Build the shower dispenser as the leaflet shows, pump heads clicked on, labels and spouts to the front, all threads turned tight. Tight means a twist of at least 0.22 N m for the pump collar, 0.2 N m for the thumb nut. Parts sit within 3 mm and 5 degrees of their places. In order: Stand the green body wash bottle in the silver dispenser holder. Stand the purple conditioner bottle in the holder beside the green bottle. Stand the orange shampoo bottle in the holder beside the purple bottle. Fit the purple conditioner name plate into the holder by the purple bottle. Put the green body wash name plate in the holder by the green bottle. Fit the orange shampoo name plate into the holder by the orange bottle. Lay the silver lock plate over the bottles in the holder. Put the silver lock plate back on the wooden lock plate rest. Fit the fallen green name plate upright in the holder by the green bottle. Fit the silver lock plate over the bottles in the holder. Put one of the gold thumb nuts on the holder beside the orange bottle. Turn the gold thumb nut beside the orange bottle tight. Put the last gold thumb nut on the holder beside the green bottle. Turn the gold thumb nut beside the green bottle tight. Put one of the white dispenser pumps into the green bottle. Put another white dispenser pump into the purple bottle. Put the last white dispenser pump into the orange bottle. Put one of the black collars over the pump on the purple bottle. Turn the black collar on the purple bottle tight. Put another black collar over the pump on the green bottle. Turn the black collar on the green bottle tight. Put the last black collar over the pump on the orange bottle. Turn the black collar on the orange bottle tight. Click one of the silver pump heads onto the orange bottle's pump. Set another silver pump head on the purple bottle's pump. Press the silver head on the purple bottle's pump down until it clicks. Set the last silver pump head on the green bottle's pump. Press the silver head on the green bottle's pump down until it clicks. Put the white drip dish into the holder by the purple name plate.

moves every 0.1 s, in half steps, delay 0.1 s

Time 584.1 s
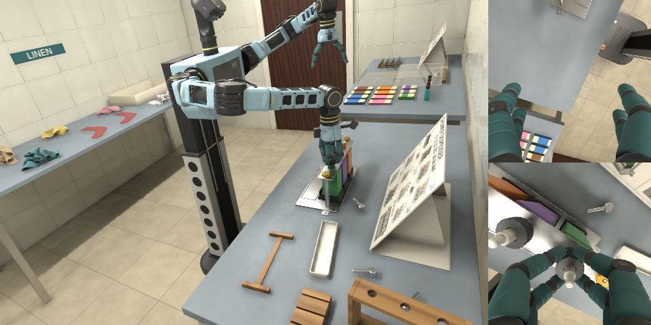C527 R552631483500600500497500400007t519489630i519512630m481512630r481489630e479560468 L579571587500600500401500516112t519566631i519433631m481434631r481566631e550540654

R498498500500644500500t499506498i500490496m500489496r500511495
R498498502500644500500t499504498i500491496m500491496r500510496
R496498502500644500500i500492496r500509496
R496498502500644500500i500493497m500492497r500508497
R496498500500644500500i500492497m500490496r500509496
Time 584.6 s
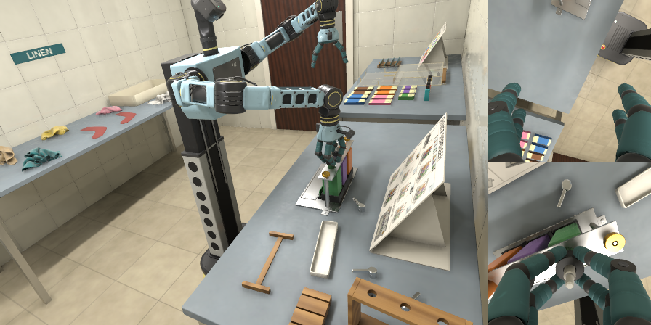C527 R553631483500600500415500448007t519489630i519512630m481513630r481489630e479559468 L578571587500600500401500516112t519566631i519433631m481434631r481566631e550540654

R498498500500644500500t500507497i500488495m500486494r500514494
R498498500500644500500t500509497i500486494m500485493r500515493
R498498500500644500500
R498498500500644500500t499508497e506490506
R496498500500644500500t499506497i500489495m500488495r500513494
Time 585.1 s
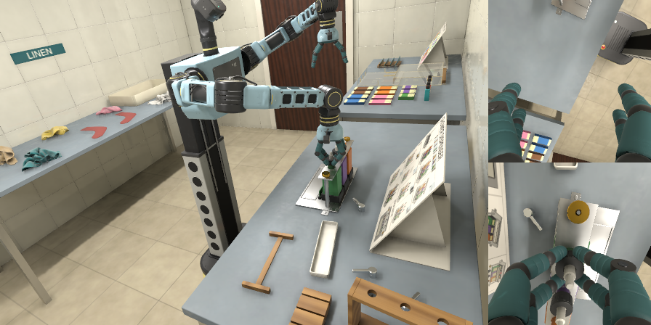C527 R553631483500600500410500544006t519490629i519512629m481512630r481489630e479558468 L578571587500600500401500516112t519566631i519433631m481434631r481566631e550540654

R496498500500644500500t499504498i500491496m500490496r500510495
R496498502500644500500t499503499i500493498m500492497r500508497
R498498502500644500500
R498498502500644500500t500505498i500491496m500490496r500511495
R498498500500644500500t500504498i500493496m500492496r500509496
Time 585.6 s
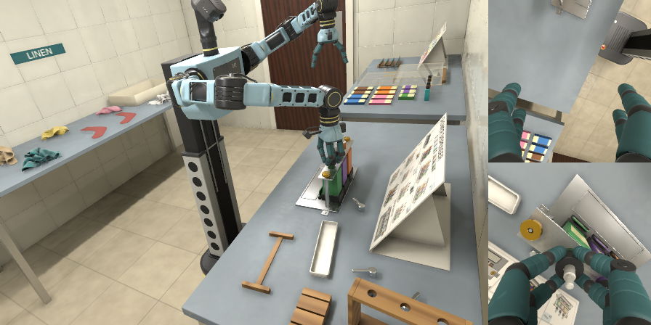C527 R552631483500600500489500599007t519488630i519512630m481512630r481488630e479556469 L578571587500600500401500516112t519566631i519433631m481434631r481566631e550540654

R498498500500644498500t500498500i500500499m500499499r500501499
R496498500500620498500t499491501i500508501m500508501r500492501
R496498500500578498500t499489501i500511502m500510501r500489501
R496498500t499490501i500512502m500510501r500489501
Ri500507501m500506501
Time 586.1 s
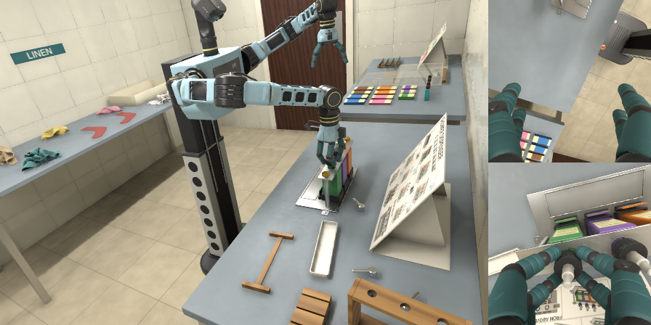C527 R553631483500600500570500572020t519481631i519517630m481518630r481483631e479555469 L578571587500600500401500516112t519566631i519433631m481434631r481566631e550540654

Rt500499500i500502500m500502500r500497500
Rr500499500
R498498500500492500500r500501500
R496498500500454500500
R496500500500412500500
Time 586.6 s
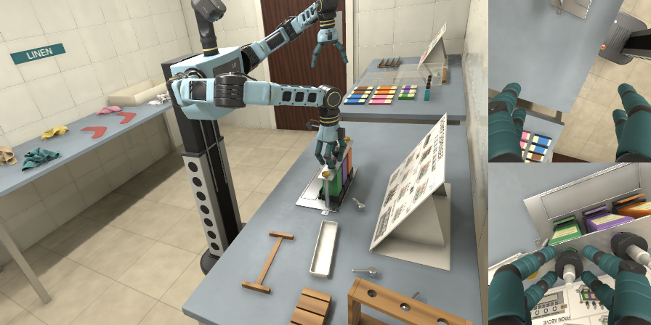C527 R553631483500600500573500568031t518477631i519523631m481523631r481476631e479555469 L579571587500600500401500516112t519566631i519433631m481434631r481566631e550540654

R496500500500380500500
R498500500500364502500
R498500500500358502500
R498498500500356500500e504506502
R498498502500356500500
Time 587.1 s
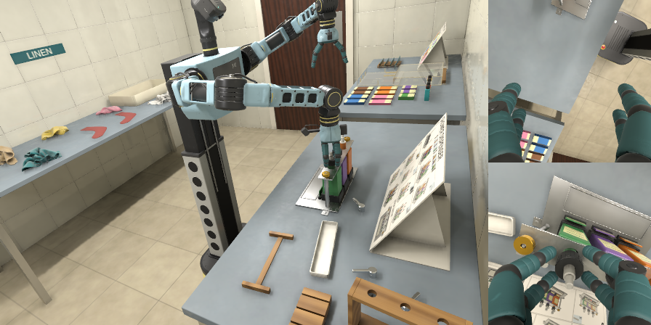C527 R552631483500600500506500600030t518477631i519523631m481523631r481477631e479557469 L578571587500600500401500516112t519566631i519433631m481434631r481566631e550540654

R496498500500358500500
R496498500500358500500
R496498500500356500500
R496500500500356500500
R498500500500356500500
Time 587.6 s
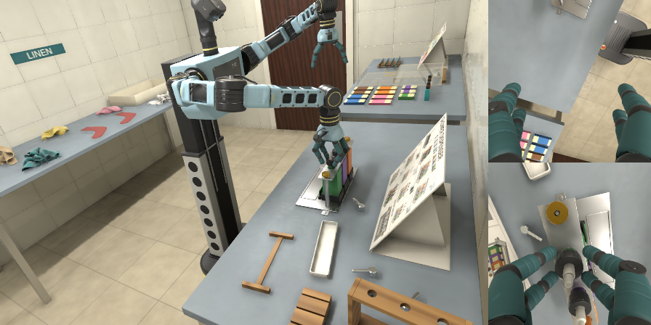C527 R552631483500600500419500559030t518477631i519523631m481523631r481477631e479558468 L578571587500600500401500516112t519566631i519433631m481434631r481566631e550540654

R498498500500356498500
R498498500500356498500e502500502
R496498500500356500500
R496500500500358500500
R496498500500358500500
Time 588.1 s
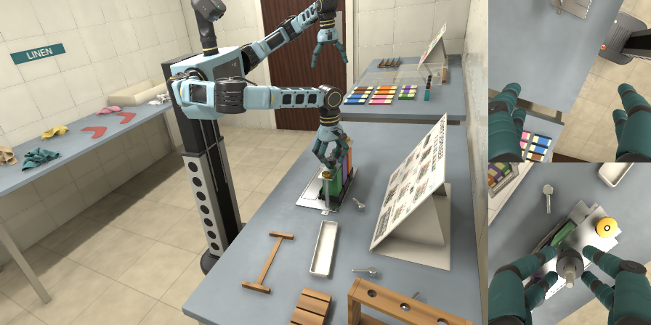C527 R552631483500600500407500463030t518477631i519523631m481523631r481477631e479559468 L578571587500600500401500516112t519566631i519433631m481434631r481566631e550540654

R498498500500356500500
R496500500500356500500
R496500500500356500500t500504500i500495500m500496500r500505500
R496500500500356500500
R498498500500364500500t500504500i500495500m500496500r500505500
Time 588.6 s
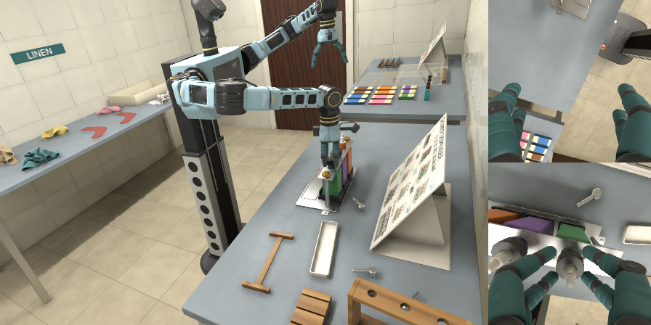C527 R552631483500600500481500402029t518478631i519522631m481522631r481478631e479560468 L578571587500600500401500516112t519566631i519433631m481434631r481566631e550540654

R498498500500400500500t500504500i500495500m500496500r500505500
Rt500504500i500495500m500496500r500505500
Rt500504500m500496500r500503500
R498500500502500500500t500503499i500495498m500495499r500505498
R498500500502542500500t500507497i500487494m500488495r500513494
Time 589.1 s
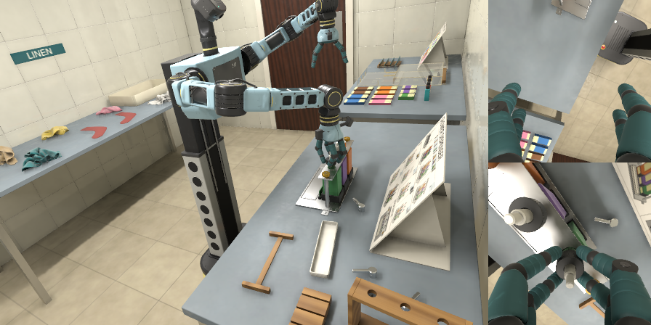C527 R552631483500600500542500409015t518484631i519515631m481516631r481485631e479561468 L578571587500600500401500516112t519566631i519433631m481434631r481566631e550540654

R496500500500588498500t500512494i500480490m500481491r500521490
R496498500500620498500t500512495i500480491m500481491e502492502 Le502502496
R496498500500636500500r500519491
R498496500500642500500
R498496502500644500500
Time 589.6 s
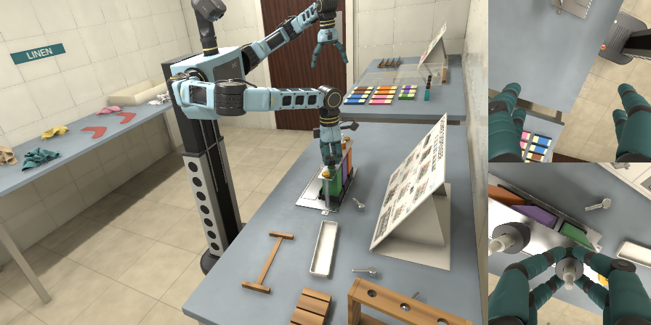C527 R552631483500600500488500401007t519488629i519511629m481511629r481489629e479560468 L579571587500600500401500516112t519566631i519433631m481434631r481566631e550540654

R498498502500644500500i500481491m500483492r500519491
R496498502500644500500
R496498502500644500500
R496498500500644500500
R498498500500644500500
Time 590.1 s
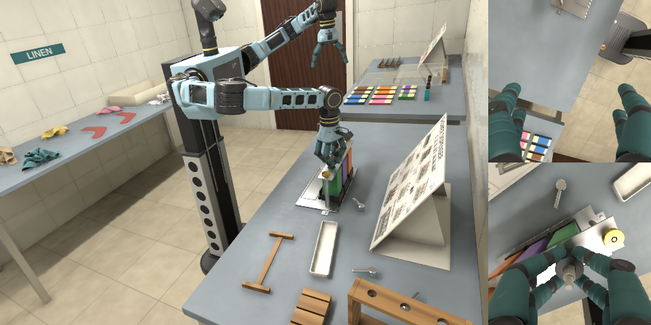C527 R552631483500600500410500457006t519488629i519511629m481511629r481489630e479559468 L578571587500600500401500516112t519566631i519433631m481434631r481566631e550540654

R498498500500644500500e506490506
R498498500500644500500
R498498500500644500500
R498498500500644500500
R496498500500644500500
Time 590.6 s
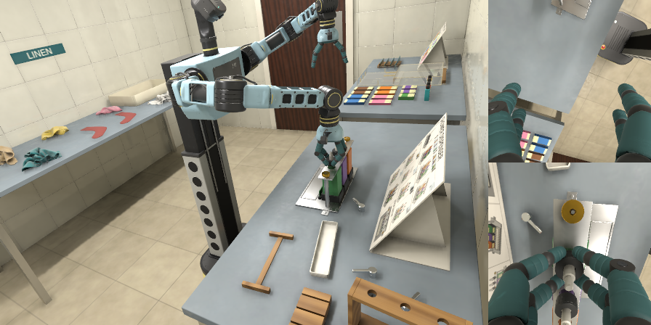C527 R552631483500600500415500553006t519488629i519511629m481511629r481489630e479558468 L578571587500600500401500516112t519566631i519433631m481434631r481566631e550541654

R496498500500644500500
R496498502500644500500r500520490
R498498502500644500500
R498498502500644500500t500508497i500486493m500487494r500515493
R498498500500644500500t500503499i500495498m500496498r500505498
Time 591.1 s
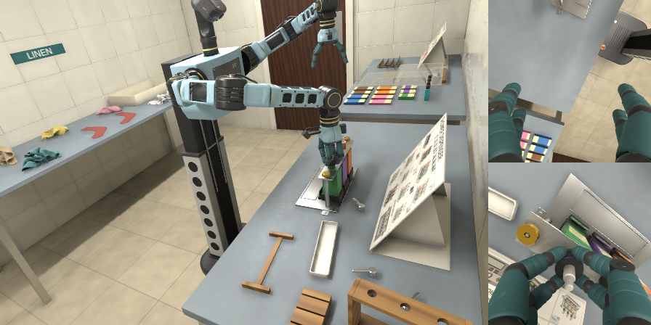C527 R552631483500600500499500600006t519488629i519511629m481511629r481489630e479557469 L579571587500600500401500516112t519566631i519433631m481434631r481566631e550541654

R498498500500636500500t500499500i500501500m500501500r500499500
R496498500500598500500t500497500i500503500m500503500r500497500
R496498500500556500500t500495500i500504500m500504500r500496500
Rt499491501i500510501m500509501r500491501
Rt499489502i500511501m500510502r500489501
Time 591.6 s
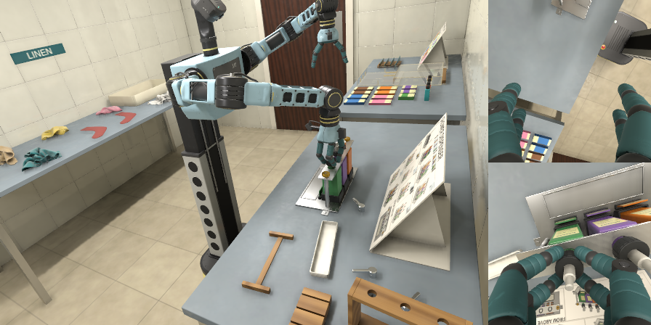C527 R553631483500600500571501570013t519485629i519514630m481514629r481486630e480556469 L578571587500600500401500516112t519566631i519433631m481434631r481566631e550541654

Rt500495502i500510501m500509502
Rt500499501i500504501m500504501r500497501
R498498500500476498500t500501500i500500501m500501500
R498498502502432498500i500499500m500499500r500501500
R498500502502392498500e500504500
